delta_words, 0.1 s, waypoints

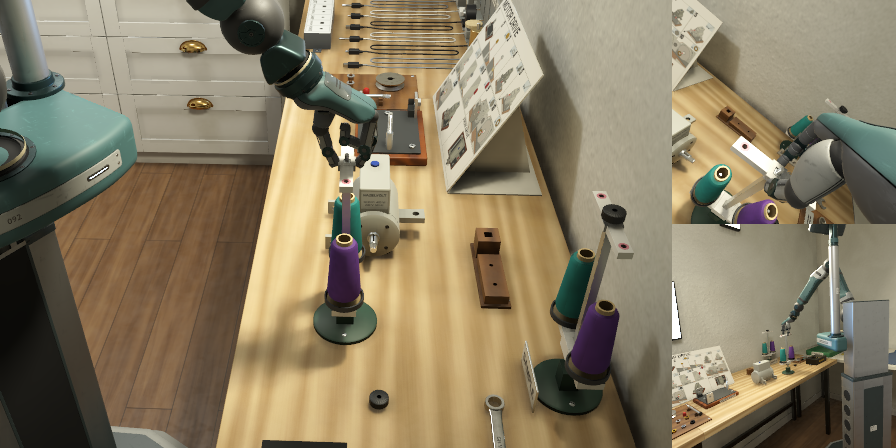R 15 536 868, 0 100 8, 100 0 -4, 10, tips 15 30 124, 15 64 125, 7 45 63. Base. Camera 848, 0 60 80, 100 0 0

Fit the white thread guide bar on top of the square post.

R right 0 tipaway 0 open 2t500498500i500502500m500500500 B500500500
